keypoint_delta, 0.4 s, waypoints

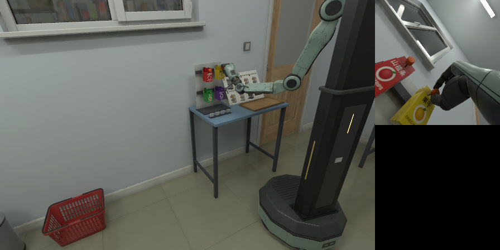R 277 253 1592, -24 -4 97, -19 -98 -9, 4, tips 20 40 149, 25 73 150, 8 54 75, -13 52 67. Base. Camera 622, -3 43 90, 100 8 0

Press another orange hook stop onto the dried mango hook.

R507497506484505495486514496t507526490i501475490m500500500r500500500
